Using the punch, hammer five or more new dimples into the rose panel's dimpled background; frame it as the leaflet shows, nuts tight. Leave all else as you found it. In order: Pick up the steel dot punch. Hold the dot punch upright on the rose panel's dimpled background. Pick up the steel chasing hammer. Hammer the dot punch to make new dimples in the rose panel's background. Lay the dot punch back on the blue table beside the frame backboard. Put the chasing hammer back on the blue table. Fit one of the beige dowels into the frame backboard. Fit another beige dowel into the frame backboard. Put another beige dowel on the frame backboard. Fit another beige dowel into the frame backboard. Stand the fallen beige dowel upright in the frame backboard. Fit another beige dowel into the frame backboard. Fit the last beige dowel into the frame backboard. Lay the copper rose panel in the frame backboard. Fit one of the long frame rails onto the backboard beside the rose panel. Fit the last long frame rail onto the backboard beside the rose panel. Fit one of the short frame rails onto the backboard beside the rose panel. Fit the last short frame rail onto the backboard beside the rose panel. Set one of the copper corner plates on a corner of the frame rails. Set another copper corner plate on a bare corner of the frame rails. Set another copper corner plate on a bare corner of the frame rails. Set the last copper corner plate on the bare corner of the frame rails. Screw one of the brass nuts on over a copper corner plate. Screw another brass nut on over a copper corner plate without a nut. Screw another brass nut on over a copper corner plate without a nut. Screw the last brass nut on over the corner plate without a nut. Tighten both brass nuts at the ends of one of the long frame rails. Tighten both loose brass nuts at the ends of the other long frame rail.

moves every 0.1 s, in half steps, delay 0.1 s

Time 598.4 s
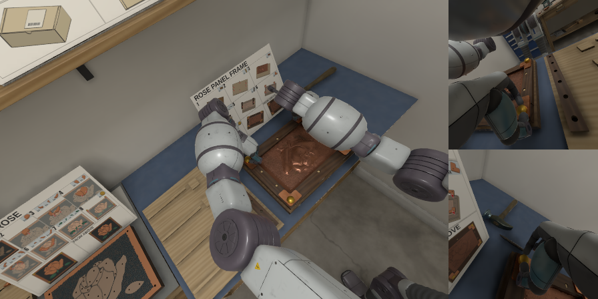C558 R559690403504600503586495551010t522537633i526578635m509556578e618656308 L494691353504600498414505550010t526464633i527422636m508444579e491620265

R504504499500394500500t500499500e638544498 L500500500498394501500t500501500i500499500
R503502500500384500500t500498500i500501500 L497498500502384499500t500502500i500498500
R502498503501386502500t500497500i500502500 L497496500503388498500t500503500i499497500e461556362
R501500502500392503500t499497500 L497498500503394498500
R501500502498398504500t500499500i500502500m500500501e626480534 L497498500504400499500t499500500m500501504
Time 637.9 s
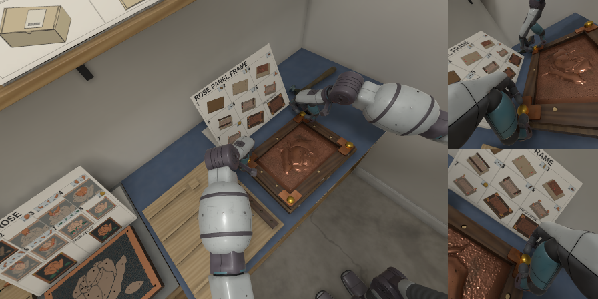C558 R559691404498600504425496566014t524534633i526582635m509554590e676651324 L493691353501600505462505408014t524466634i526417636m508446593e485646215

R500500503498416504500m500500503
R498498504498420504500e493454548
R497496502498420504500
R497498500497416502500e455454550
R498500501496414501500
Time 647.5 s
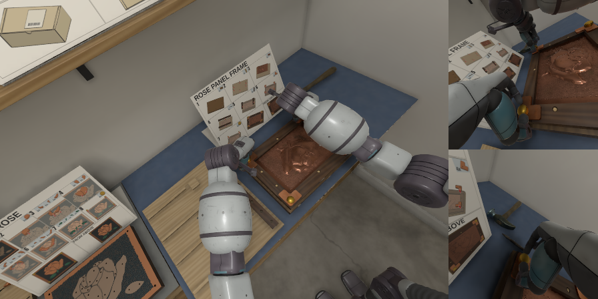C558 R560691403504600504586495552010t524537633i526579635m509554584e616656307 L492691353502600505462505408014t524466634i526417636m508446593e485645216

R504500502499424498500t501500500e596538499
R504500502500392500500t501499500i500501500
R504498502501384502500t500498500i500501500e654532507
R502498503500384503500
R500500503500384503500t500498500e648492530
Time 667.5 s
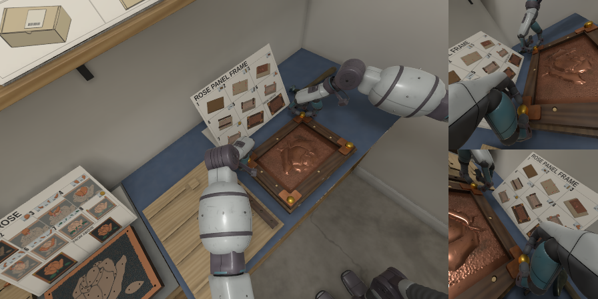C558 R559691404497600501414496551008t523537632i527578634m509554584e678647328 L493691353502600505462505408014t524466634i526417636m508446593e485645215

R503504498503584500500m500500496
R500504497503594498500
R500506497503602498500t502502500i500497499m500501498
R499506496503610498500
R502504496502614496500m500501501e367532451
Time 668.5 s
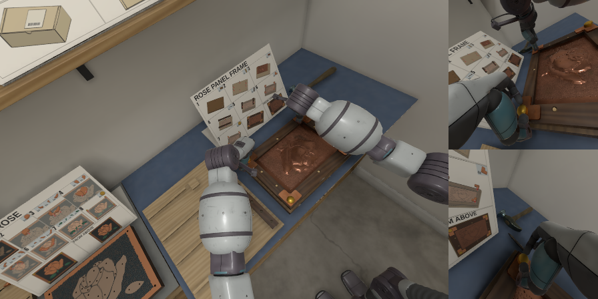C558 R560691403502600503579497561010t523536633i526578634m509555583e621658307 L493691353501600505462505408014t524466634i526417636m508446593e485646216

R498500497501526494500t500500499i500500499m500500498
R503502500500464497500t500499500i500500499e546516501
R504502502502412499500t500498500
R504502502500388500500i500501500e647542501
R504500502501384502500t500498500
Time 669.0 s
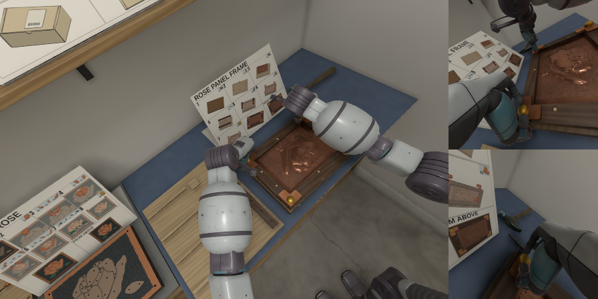C558 R560691403504600504549495587012t524535633i526580634m509555582e635662308 L493691353502600505462505408014t524466634i526417636m508446593e485646216

R500500503500384503500i500501500e654506521
R497498502500384503500
R500498503499388506500
R501500502498394507500m500500501
R501498502499426506500i500501500m500499506
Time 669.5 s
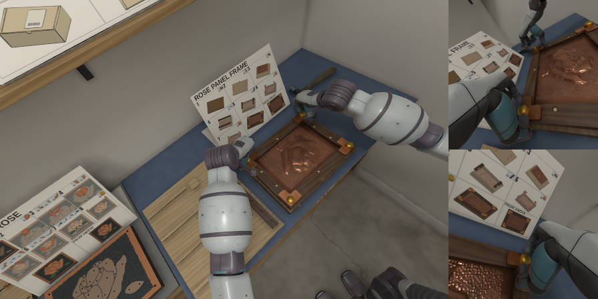C558 R560691404500600505449496586014t524534633i526581634m509555582e669657318 L493691353502600505462505408014t524466634i526417636m508446593e485646215

R501496504499468506500
Ri499501501m500500505
Rm500500504
R499498498i500501501m500500504
Rm500500504
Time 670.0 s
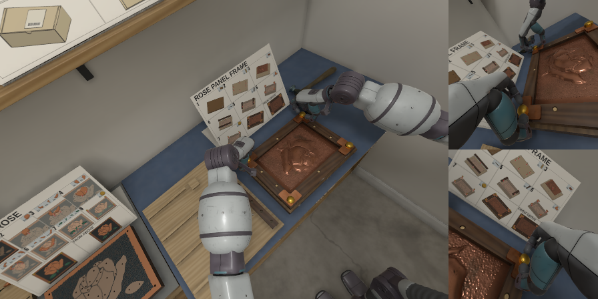C558 R559691404497600504437495578014t524534633i526582635m509554590e673655320 L493691353502600505462505408014t524466634i526417636m508446593e485646216

hold
hold
R499500498
hold
hold
hold
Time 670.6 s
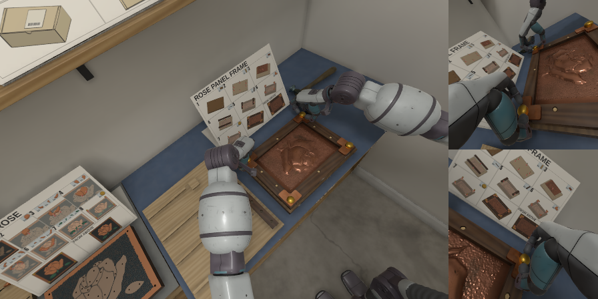C558 R559691404497600504437495578014t524534633i526583635m509554592e673655320 L493691353502600505462505408014t524466634i526417636m508446593e485646216

hold
Re484516482
Re466532463
R500500500e454538454
Re451536454
Re449532453
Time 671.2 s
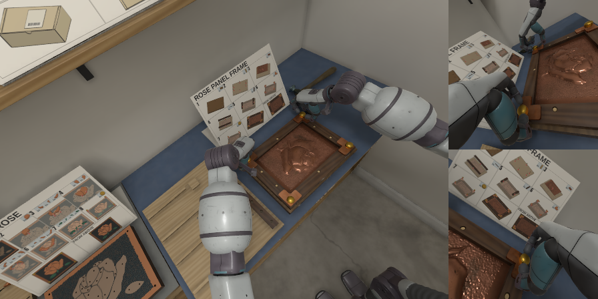C558 R559691404497600504437495578014t524534633i526583635m509554592e665662311 L493691353502600505462505408014t524466634i526417636m508446593e485646216

R500502500e446530453
R500500503502500499500e443526455
Re441522454
Re440518455
Re437516457
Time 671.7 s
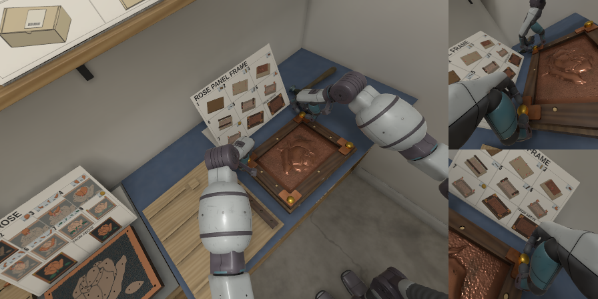C558 R559691404497600504437495578014t524534633i526583635m509554592e649668299 L493690353501600505462505408014t524466634i526417636m508446593e485645216

Re434514457
Re440508462
R500498500
hold
hold
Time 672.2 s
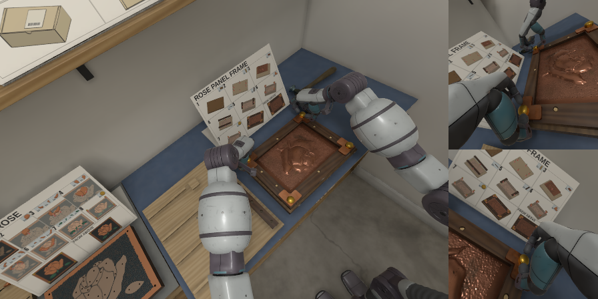C558 R559691404497600504437495578014t524534633i526583635m509554592e638670292 L493691353502600505462505408014t524466634i526417636m508446593e485645216

hold
hold
R497500500500458500500e529488536
R496500501500416500500
R502498506498398501500e555454606
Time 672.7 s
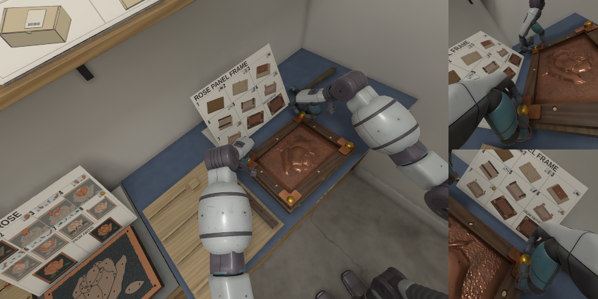C558 R559691404497600504417496555014t524534633i526583635m509554592e644667300 L492691353502600505462505408014t524466634i526417636m508446593e485645215

R501502504498390501500
R497500502497386502500e502426615
R496496501497384502500
R497496500496384501500
R497498500497386500500i500499500
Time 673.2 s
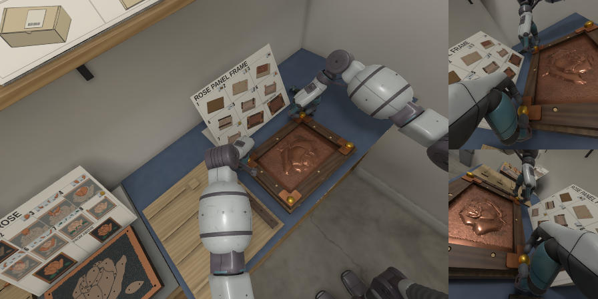C558 R558691404497600499411496455015t524534633i526583635m509554592e644647329 L493691353501600505462505408014t524466634i526417636m508446593e485646216

R498494501497418500500i500496500
R500496500497464500500i500495500
R503500500497524500500i500495500
R503498500500580500500t500503500i500499499e551578438
R507498502500610500500t501505499i501498498m500500497
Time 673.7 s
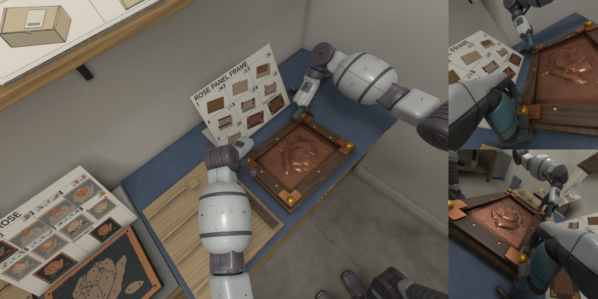C558 R558691404497600497416496447012t524534633i526578635m509554592e641644332 L493691353502600505462505408014t524466634i526417636m508446593e485646216

R507498502501618502500t501508498i501496498m500499496
R504498499501616502500t501506498e536590390
R504500499501616502500i501495499m500500496
R502502499503612500500m500500496e479566387
R503504500503606500500m500500496
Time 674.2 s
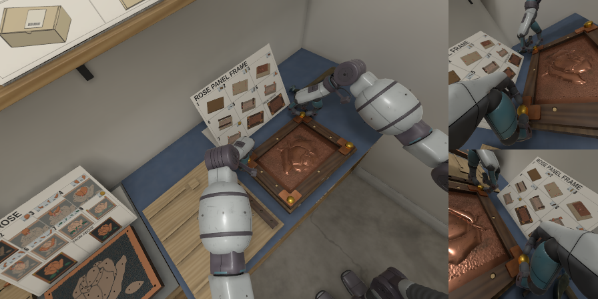C558 R559690404496600501413496548008t523537632i527578635m509554586e647666304 L493691353502600505462505408014t524466634i526417636m508446593e485646215

R503504498503598500500i500495498m500500496
R502504496503590498500
R502506496502586496500t502502500i500497499m500500497e430512435
R502504496502584496500t502503500m500501498e464502474
R499504496502582496500e482496503
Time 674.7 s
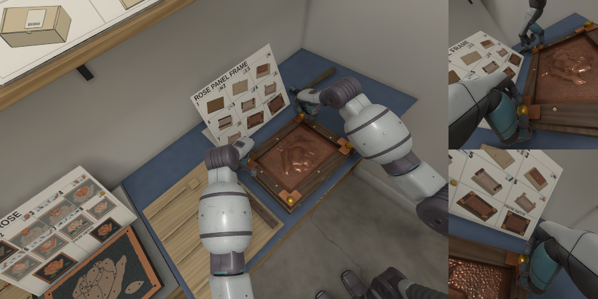C558 R560690404498600503478496597009t523537632i526578635m509554581e631671287 L492691353502600505462505408014t524466634i526417636m508446593e485646216

R502506496502584496500e477488517
R500506497500588497500t501501500i500497500e467478529
R496504495500592497500m500500502e467466556
R496504495500596497500e459456570
R499506496499602496500i500497499m500500503e445444577
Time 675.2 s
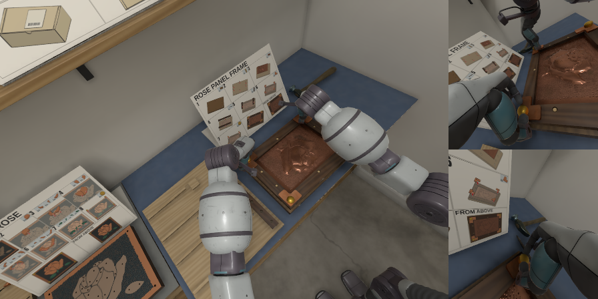C558 R560690403502600504557495582009t524537632i526579635m509555582e623664298 L493691353501600505462505408014t524466634i526417636m508446593e485645216

R499502496498592497500i500499500m500500501e447438576
R499498498499556496500t500501500i500499500m500500499
R500498500500506497500t500500499i501500500e503488518
R501500502500446500500t500499500i500501500e571526502
R502500503498402501500
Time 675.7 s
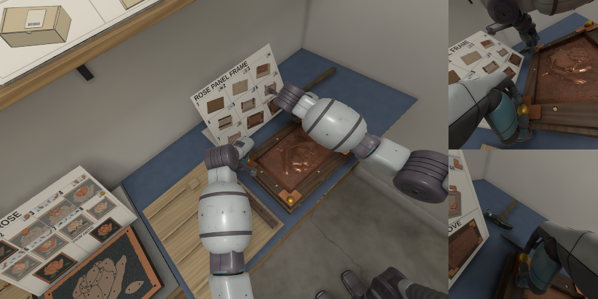C558 R560691403504600504576494565011t524536632i526580636m509555582e622658307 L492691353502600505462505408014t524466634i526417636m508446593e485645216

R504502502498386501500t500498500i499501499e648538503
R501498502500384503500i500502499
R501500502500384503500
R498500501500386503500m500500501e643480537
R500498503499390506500t500499501m500499506
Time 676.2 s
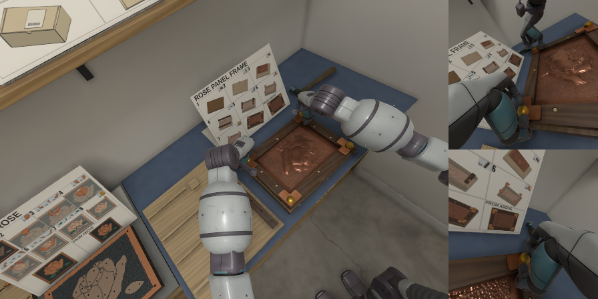C558 R560691404502600505480495598014t524535632i526583635m509555582e660661313 L493691353502600505462505408014t524466634i526417636m508446593e485645216

R500496503498394507500
R500498503498402507500m500500507
R499498506496410505500m500501505
R499498506498416504500
R498496504498420504500
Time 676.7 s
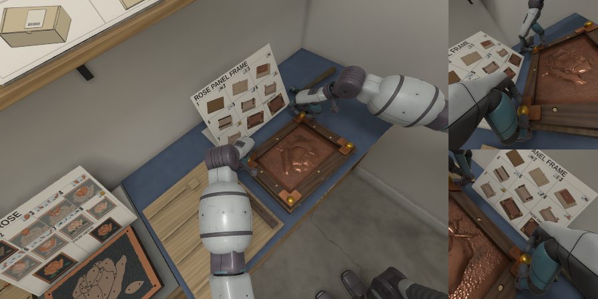C558 R559691404498600503411496546014t524534633i526583635m509554591e678646329 L493691353501600505462505408014t524466634i526417636m508446593e485645216

R498498501495420504500m500500501
R497496502497418502500
R497498502497416502500
R497498502497414502500
R496498501498406501500
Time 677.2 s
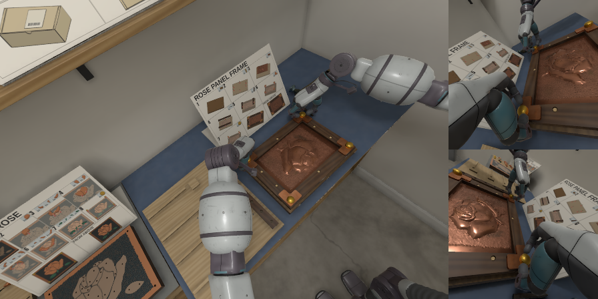C558 R559691404496600499405496470015t524534633i526583635m509554592e667635341 L493691353501600505462505408014t524466634i526417636m508446593e485645216

R494496499499400498500
R494494499499422498500t500504500i500497501
R494496499499462498500t500505500i500496501
R500500500499514498500t501500500i500495500
R503498500499566498500t500500499i500500499e582536480
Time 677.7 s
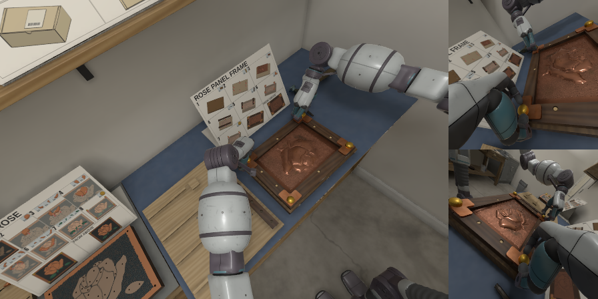C558 R558691404497600497428495430011t524535634i526579636m509554592e651627347 L492691353502600505462505408014t524466634i526417636m508446593e485645216

R504500499499592498500t500502499i500499499m500500499
R504498499500594500500t501506498i501497498m500499496
R500498500500588503500i501495498e587548453
R500498500501584504500t501506498i501494498m500500496
R502500499502582503500m500500496e556540454
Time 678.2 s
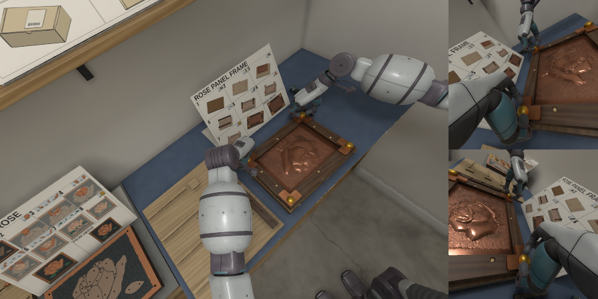C558 R559691404496600499400496505009t524537632i527578634m509554588e675639337 L493691353502600505462505408014t524466634i526417636m508446593e485646215

R502498499501582502500m500500496
R503500500501582502500m500500496
R502502499503582500500m500500496
R502504499503584500500
R502504499502592499500m500500497
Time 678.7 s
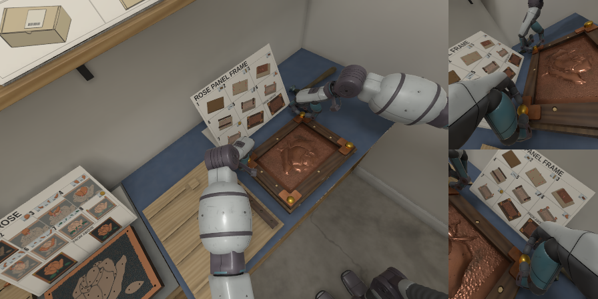C558 R559691404497600503431496572009t524538632i526579635m509554582e677650324 L493691353502600505462505408014t524466634i526417636m508446593e485645215

R503504500502600499500
R503502498502608496500t501504499m500501498
R502502496502614496500
R499502496502616496500
R496504495502618496500t501502500i500497499m500501500e346498476
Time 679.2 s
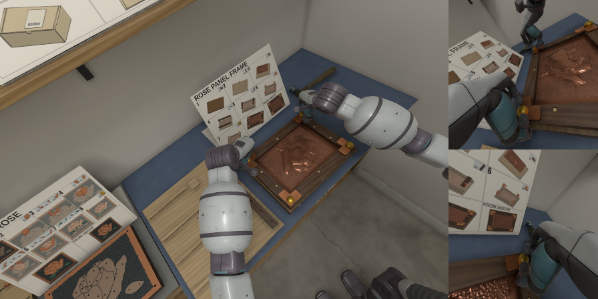C558 R560690404499600504523497597008t523538632i526578634m509555579e648662310 L493691353501600505462505408014t524466634i526417636m508446593e485645216

R495504496501618494500
R495504496500616493500t502502500i500498500m500500501
R493504498500584493500t501501500i500500501
R496502498501538494500t500501500i500501500m500499500
R502504499502476496500t499499500m500500499e532512504
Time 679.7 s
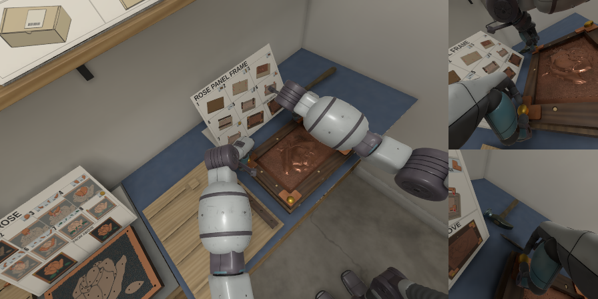C558 R560690403504600502586496550009t523537632i526579634m509555580e617655309 L492691353502600505462505408014t524466634i526417636m508446593e485645216

R503504500502420499500i500501500
R504502502500390500500t500498500
R501498502501384502500t500498500i500501500e653524509
R500500503500384503500t500498500
R500502503498384504500
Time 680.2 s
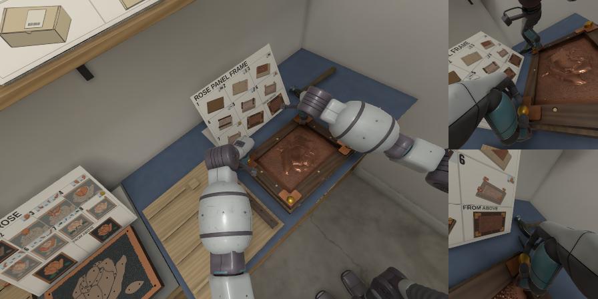C558 R560691404503600505512495599013t522535632i526581634m509555579e651662311 L493690353501600505462505408014t524466634i526417636m508446593e485645216

R500500503499386506500e636470544
R500496503499392506500
R501496502499418506500
R501494502499460506500
hold
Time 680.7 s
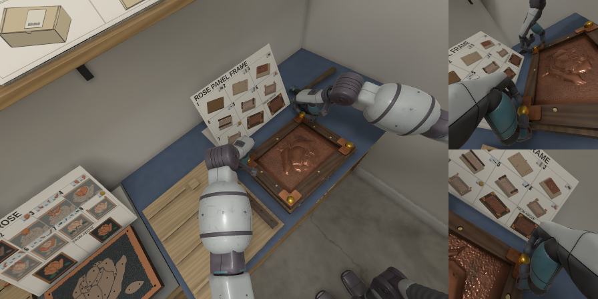C558 R560691404499600505437495578014t522534632i526581634m509555579e675653322 L493690353501600505462505408014t524466634i526417636m508446593e485645216

R497500500
hold
Re493508490
Re477524472
R500500500t501500500i500501500m500499504e465536459
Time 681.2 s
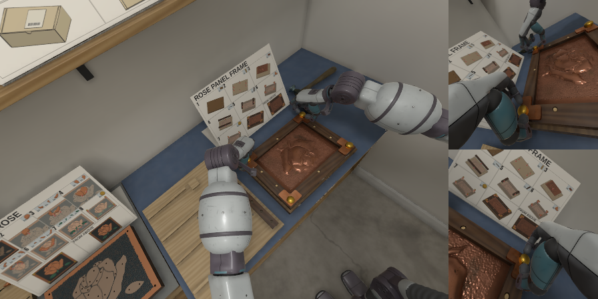C558 R560691404497600504437495578014t522534632i526581634m509555579e673655319 L493691353501600505462505408014t524466634i526417636m508446593e485645216

Re457538455
Rm500499504e453536453
Ri500500501m500500506e449534453
Rt501500501i500501501m500500507e447532455
R501502502m500500507e444528454
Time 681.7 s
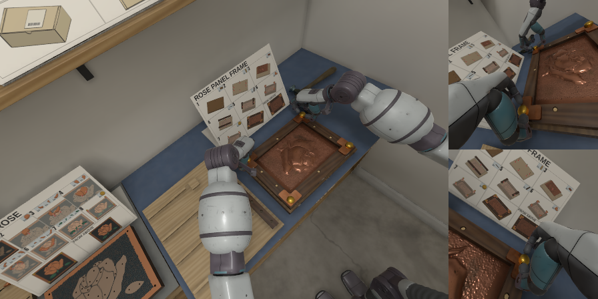C558 R560691404497600503437495577014t523534633i526582635m509554588e660665307 L493691353502600505462505408014t524466634i526417636m508446593e485646216

Re443524455
Ri499500500m499500503e440520455
Re438518456
Re452510468
hold
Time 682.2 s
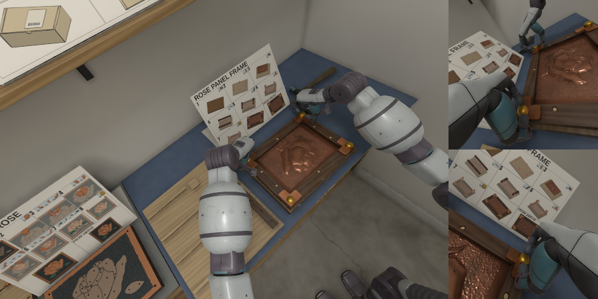C558 R559691404497600503437495577014t524534634i526583635m508554593e645670296 L493691353502600505462505408014t524466634i526417636m508446593e485646216

hold
hold
hold
hold
R498500501500460500500
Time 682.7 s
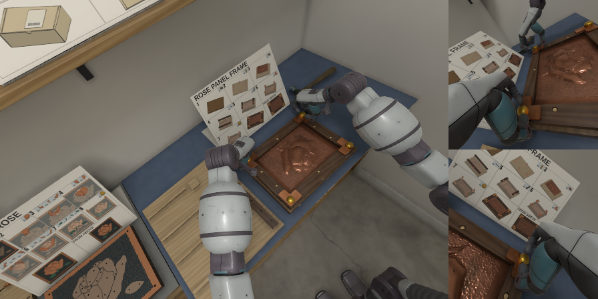C558 R559691404497600504437495577014t524534634i526583635m508554593e645670296 L493691353502600505462505408014t524466634i526417636m508446593e485646216

R498500501500418500500
R502500506500398503500e551450597
R500502503497394502500
R496500501498390501500
R496496501498386501500e464416606
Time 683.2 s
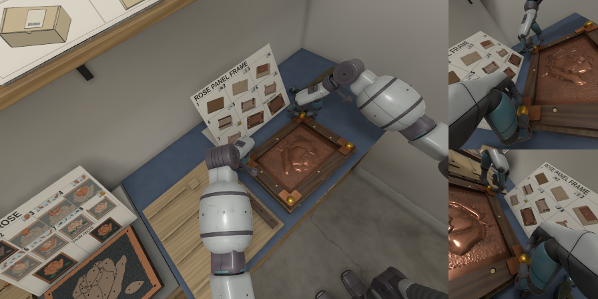C558 R559691404496600501400496499014t524534633i526583635m508554593e654656320 L493691353501600505462505408014t524466634i526417636m508446593e485646216

R496496501497384502500
R494498499496386501500
R498496501497414500500i501496500
R500494500497458500500i501495500
R502498499499518498500
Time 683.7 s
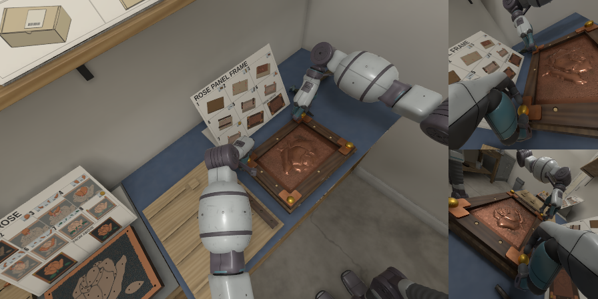C558 R558691404496600497433495426013t524534634i526580635m508554593e639636339 L492691353502600505462505408014t524466634i526417636m508446593e485646216

R503500500499576498500t500503499i500499499
R506500501500608500500t500505498i500498498m501500497
R506498501501614502500t501508498i501496498m501499496e566594404
R503498500501610502500
R503500500501610502500i501495499m500500496e524576398
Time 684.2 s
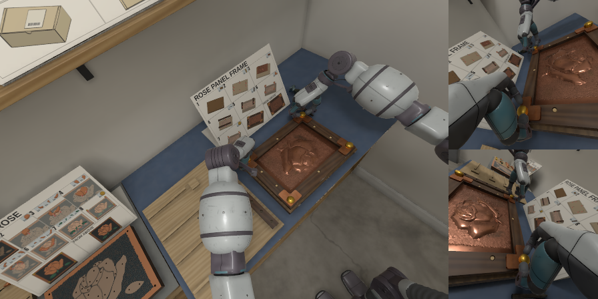C558 R559690404496600500400496505008t524537633i527578634m509553589e654656320 L493690353501600505462506408014t524466634i526417636m508446593e485645216

R503504498501608502500m500500496
R503506498503606500500t501503499i499497499m500500496e468562395
R503504500503602500500t501503499i500497499m500500496
R500504497503600500500i501495498m500500496
R502506496503600498500t502502500i500498500m500501497
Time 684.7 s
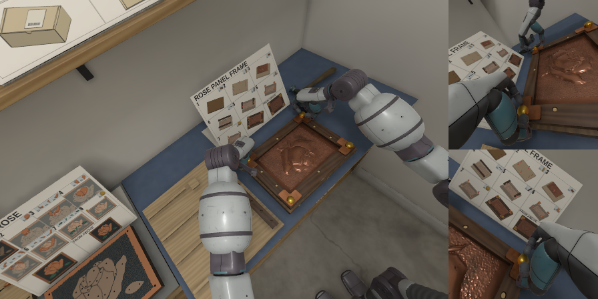C558 R560690404496600503447496585008t523537632i527578634m509553583e643670294 L493691353502600505462505408014t524466634i526417636m508446593e485645216

R499504496502596496500m500502500e410508442
R498504494502590496500e440494482
R499506496501588494500e461484514
R502506496499592496500m500500502e460474537
R499504496500596497500e455466553
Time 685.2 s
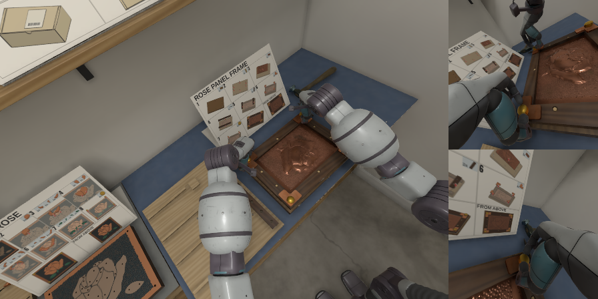C558 R560691403500600504530496595009t524537633i526578635m509555583e626668291 L493691353501600505462505408014t524466634i526417636m508446593e485645216

R496502495500598497500m500500501e453452571
R495502496499602496500m500500499e445436585
R496500498499582496500t500501500i500498500m500500499e452440573
R499500498499544496500t499500500i500499500m500499500
R502500499499488498500t500499500i500500499m500500501
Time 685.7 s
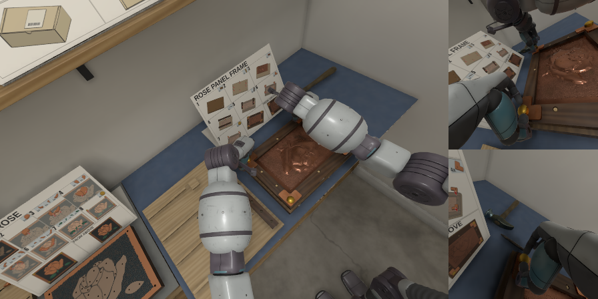C558 R560691403504600504586494550010t523537633i526579635m509555583e616656307 L493691353502600505462505408014t524466634i526417636m508446593e485645216

R503500500499430498500t500499500i500501500e589536497
R506502501500394500500t500498500
R504502502498384501500t500498500i500501500e654532507
R500500503500382503500t500498500i500502500
R498500504500384503500i500501499
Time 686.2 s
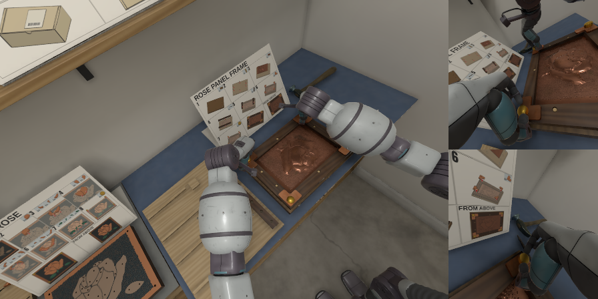C558 R560691404502600505516495599013t524535633i526581635m509555584e647663309 L493690353501600505462505408014t524466634i526417636m508446593e485645216

R500500500500386503500i500501500m500500502e640476542
R500498503499390506500m500499505
R501498504498398507500m500499506
R500498503496406505500m500500505
R500498503498412504500m500500503
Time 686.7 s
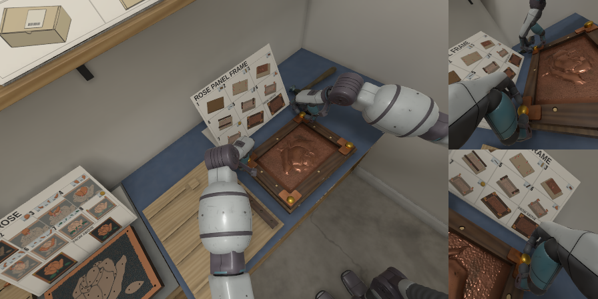C558 R559691404499600504427496568014t524534633i526582635m509554590e675652323 L493691353501600505462505408014t524466634i526417636m508446593e485646216

R500498503498416504500m500500502
R500498503496418505500
R498498504496420505500
R497500502497418502500
R497498502498414501500
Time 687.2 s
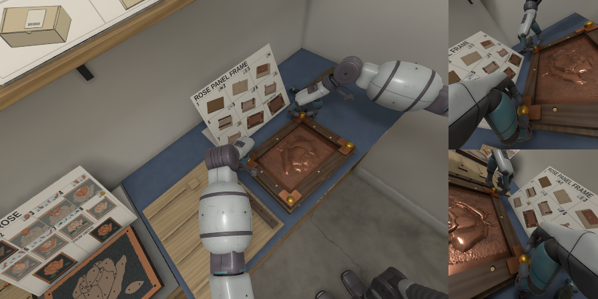C558 R559691404496600501400496498014t524534633i526582635m509554592e674639337 L493691353501600505462505408014t524466634i526417636m508446593e485646216

R496496501498412501500
R494498499497404500500
R496498498499402498500t501501500i500499500
R497496500499434498500t501500500i500495500
R497498500
